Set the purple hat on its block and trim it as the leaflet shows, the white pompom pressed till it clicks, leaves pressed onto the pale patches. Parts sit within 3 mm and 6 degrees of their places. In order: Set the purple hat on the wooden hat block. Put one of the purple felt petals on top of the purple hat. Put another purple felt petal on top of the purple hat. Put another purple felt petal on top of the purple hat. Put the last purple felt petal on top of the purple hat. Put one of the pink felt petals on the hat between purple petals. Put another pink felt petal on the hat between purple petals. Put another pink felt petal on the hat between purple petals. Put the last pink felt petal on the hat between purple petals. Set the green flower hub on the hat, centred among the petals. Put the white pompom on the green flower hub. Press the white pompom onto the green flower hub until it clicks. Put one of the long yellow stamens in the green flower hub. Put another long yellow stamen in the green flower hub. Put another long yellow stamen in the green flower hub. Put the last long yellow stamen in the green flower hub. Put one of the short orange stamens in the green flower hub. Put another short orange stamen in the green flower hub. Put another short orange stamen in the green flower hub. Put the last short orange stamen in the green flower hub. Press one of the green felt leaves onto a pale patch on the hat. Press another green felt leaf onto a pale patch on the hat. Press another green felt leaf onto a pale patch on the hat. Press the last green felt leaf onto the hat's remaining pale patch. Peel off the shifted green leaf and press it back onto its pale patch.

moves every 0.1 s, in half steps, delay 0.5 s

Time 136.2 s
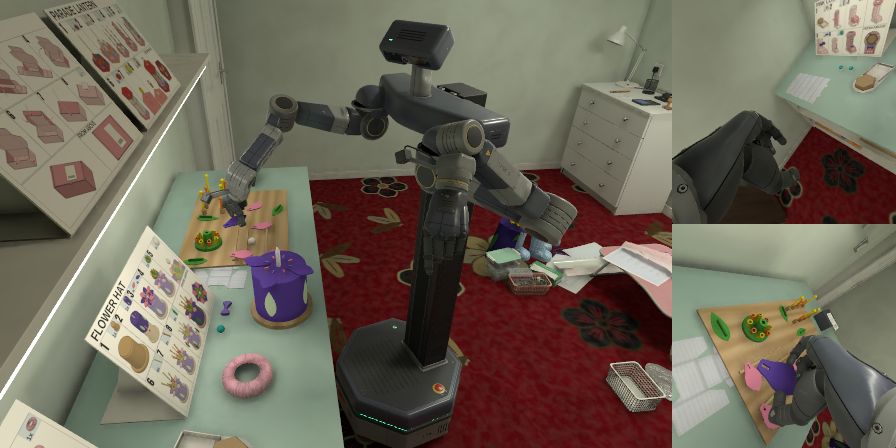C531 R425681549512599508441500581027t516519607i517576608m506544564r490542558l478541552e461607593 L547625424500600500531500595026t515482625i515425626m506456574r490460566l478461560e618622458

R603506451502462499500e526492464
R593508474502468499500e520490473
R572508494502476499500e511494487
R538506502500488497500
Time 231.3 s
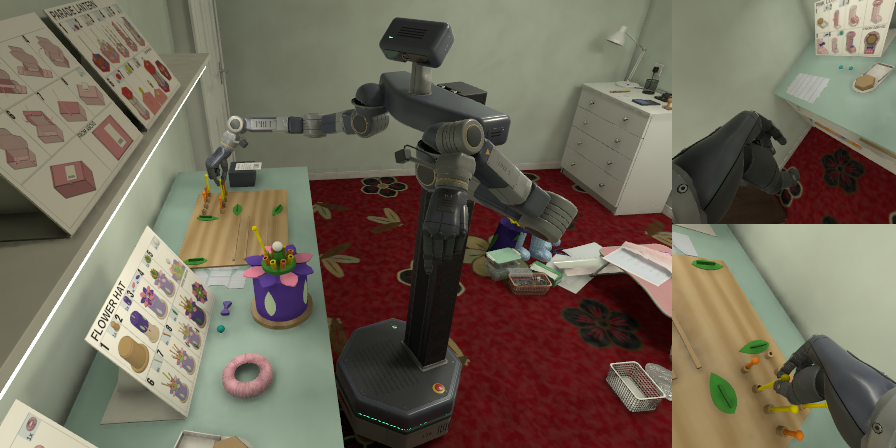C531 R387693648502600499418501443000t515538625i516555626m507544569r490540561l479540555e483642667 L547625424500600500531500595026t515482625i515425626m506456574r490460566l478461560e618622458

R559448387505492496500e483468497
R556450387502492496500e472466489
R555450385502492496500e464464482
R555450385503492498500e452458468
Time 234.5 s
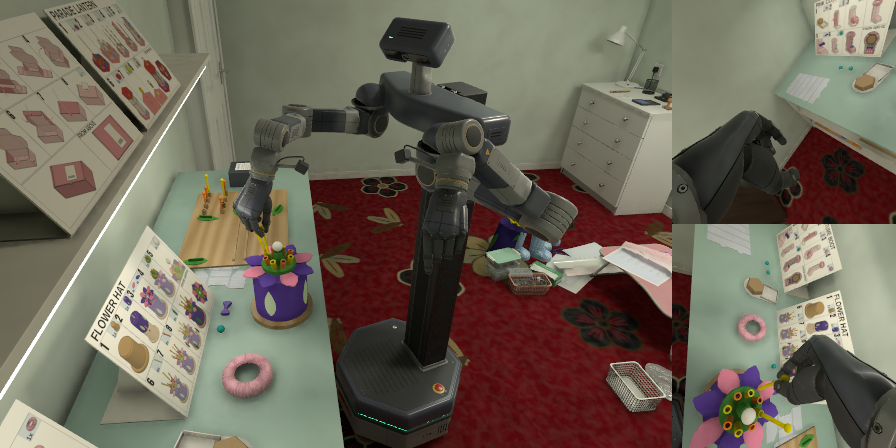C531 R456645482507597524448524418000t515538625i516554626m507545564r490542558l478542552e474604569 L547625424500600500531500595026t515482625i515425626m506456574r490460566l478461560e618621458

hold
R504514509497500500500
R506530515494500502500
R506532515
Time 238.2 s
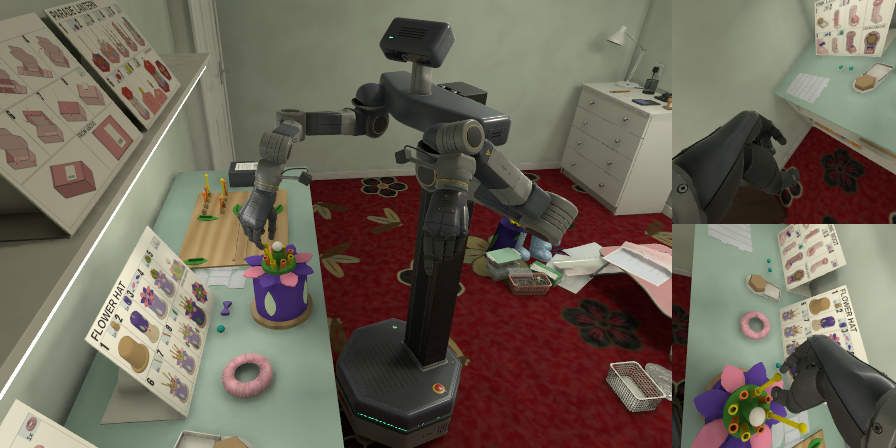C531 R457652484507598520448521417012t515528624i515567626m506543572r490541565l478539558e469609574 L548625424500600500531500595026t515482625i515425626m506456574r490460566l478461560e618621458

R449496627496508501500e476508619
R451504626498508501500e487514621
R451508626498508501500e497520614
R451512626496508501500e507524614
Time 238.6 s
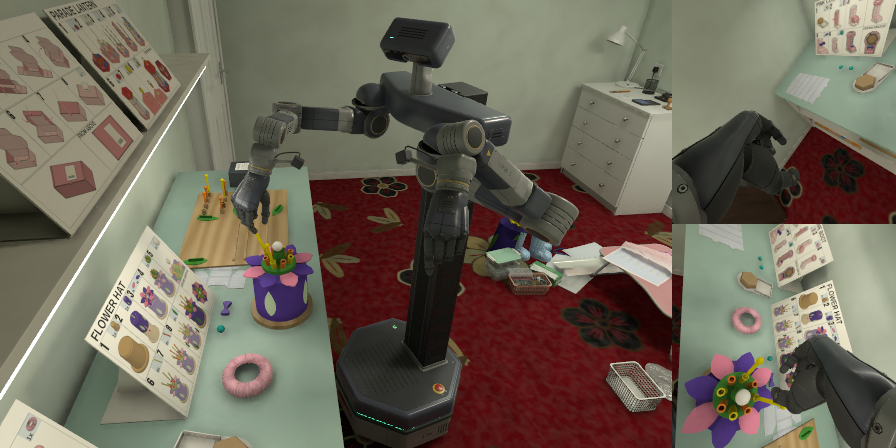C531 R449646499507598518444519419013t515527624i515567626m506543574r490540566l479539559e461606593 L547625424500600500531500595026t515482625i515425626m506456574r490460566l478461560e618621458

R452518627496508501500e516528610
R455522628498508501500e527526607
R455526628498508501500e535532601
R455526625497506502500e539538590
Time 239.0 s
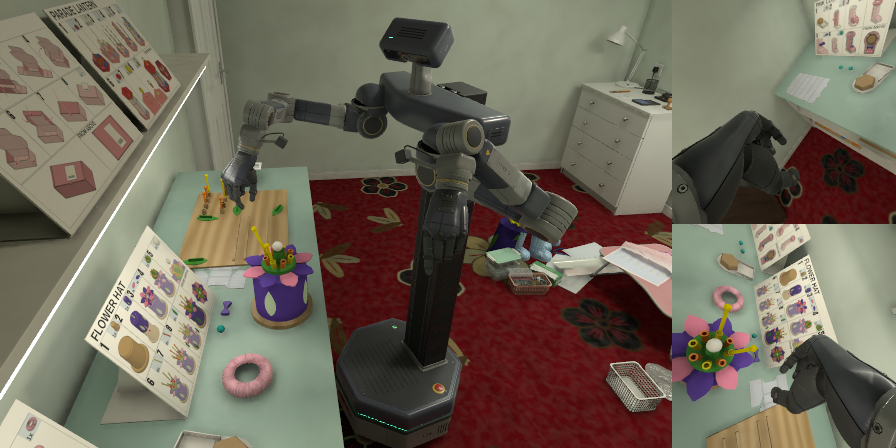C531 R439646524506599515440516422013t515527624i515567626m506543574r490540566l479539559e457608613 L547625424500600500531500595026t515482625i515425626m506456574r490460566l478461560e618622458

R457528624497506502500e546534583
R457532624497508502500e548536572
R457534624497508502500e549540563
R457536624497508502500e546534553
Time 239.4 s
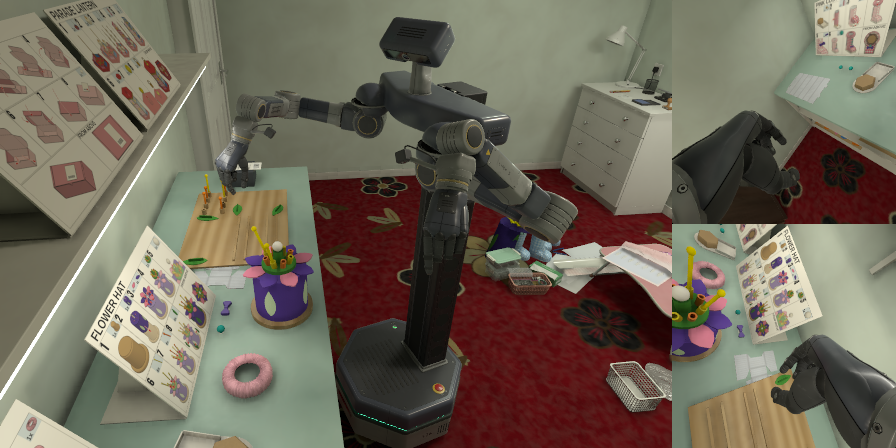C531 R428650551506599512435513425013t515527624i515567626m506543574r490540566l479539559e461613639 L547625424500600500531500595026t515482625i515425626m506456574r490460566l478461560e618622458

R457538624498508501500e545534544
R457538621497508502500e544534537
R459540620497508502500e537532527
R459542620497508502500e531530519
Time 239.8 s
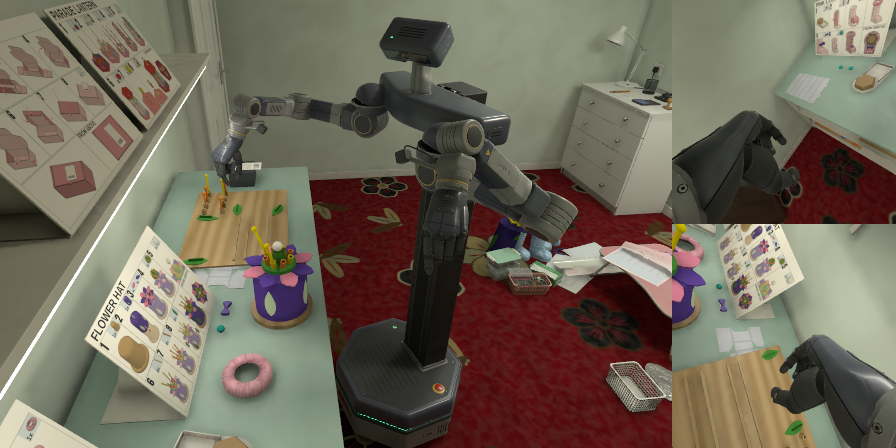C531 R417656579505600509430510429013t515527624i515567626m506543574r490540566l479539559e471622659 L547625424500600500531500595026t515482625i515425626m506456574r490460566l478461560e618621459

R459542620497508502500e524526512
R459546620498508504500e514524505
R458546618498508504500e505522496
R459548617498508504500e493516490
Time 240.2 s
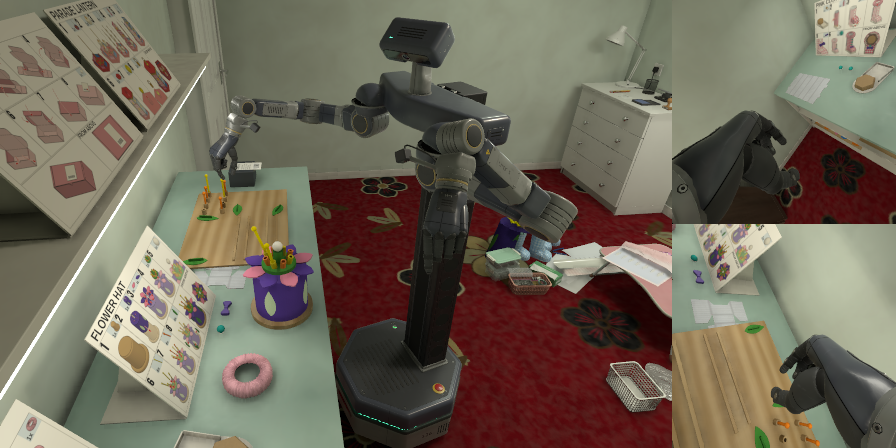C531 R406666609504600505426506434013t515527624i515567626m506543574r490540566l479539559e483632671 L547625424500600500531500595026t515482625i515425626m506456574r490460566l478461560e618622458

R460548611498506504500e480508483
R465540595498506504500e473504477
R474530573500506503500e473496477
R487516539
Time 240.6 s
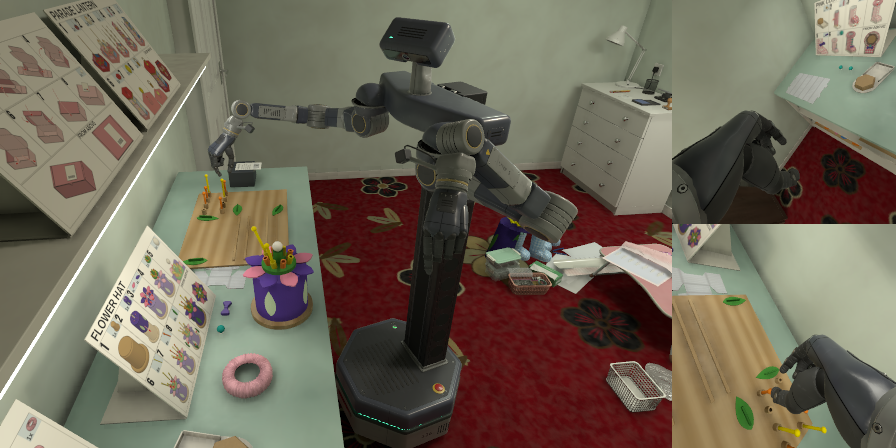C531 R396676636502600502421503438013t515527624i515567626m506543574r490540566l479539559e487637672 L547625424500600500531500595026t515482625i515425626m506456574r490460566l478461560e618621458

hold
hold
R503498500
hold
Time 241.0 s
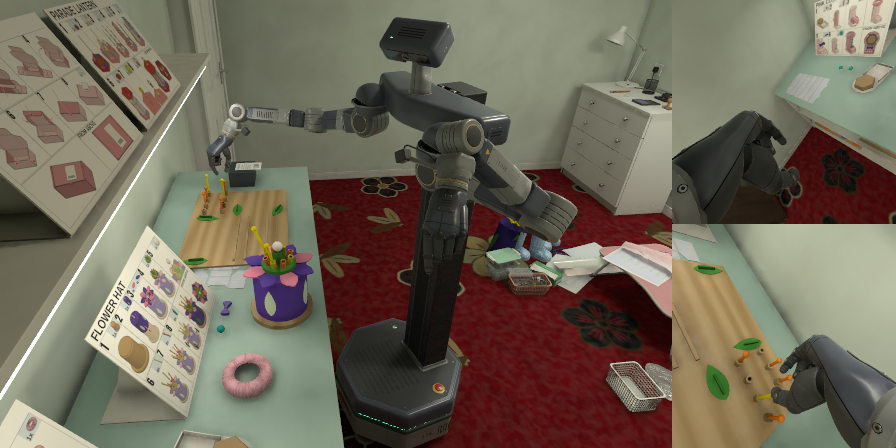C531 R387687659500600499418500442013t515527624i515567626m506543574r490540566l479539559e482638668 L547625425500600500531500595026t515482625i515425626m506456574r490460566l478461560e618622458

R502502499
R502518496
R504534495499500498500
R504538495
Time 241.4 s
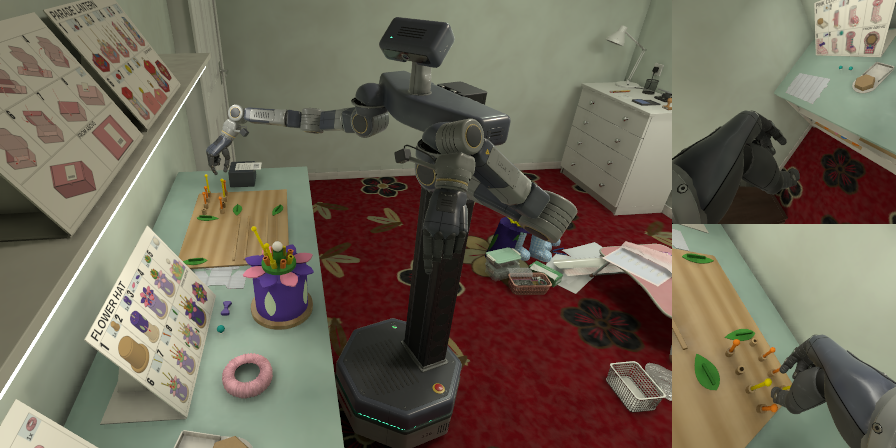C531 R386688662500600500418500443013t515527624i515567626m506543574r490540566l479539559e481638667 L547625424500600500531500595026t515482625i515425626m506456574r490460566l478461560e618622458

R503536498
R502532499
R502528499t500504500i500494499
R503518500t500505500i500493499
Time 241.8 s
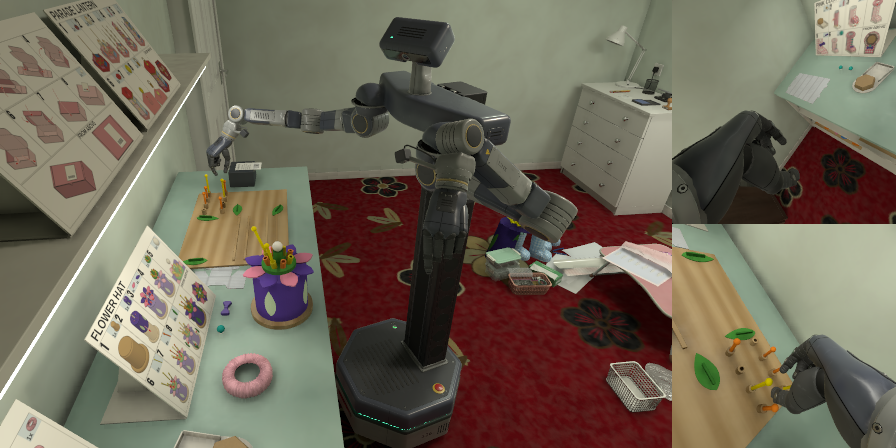C531 R386690662500600500418500443013t515527624i515567626m506543574r490540566l479539559e481639667 L547625425500600500531500595026t515482625i515425626m506456574r490460566l478461560e618622458

hold
Rt500504500i501496500
Rt500504500i500496500
Rt500504500
